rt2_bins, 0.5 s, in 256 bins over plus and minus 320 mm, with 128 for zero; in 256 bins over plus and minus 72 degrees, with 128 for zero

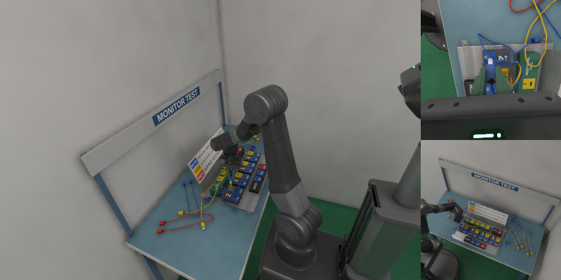R 401 -203 193, -2 12 -99, 100 4 -1, 15. Base. Camera 67 501 920, 44 -73 -52, -89 -45 -13

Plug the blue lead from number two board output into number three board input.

0 118 72 123 89 127 127 255 128 128 128
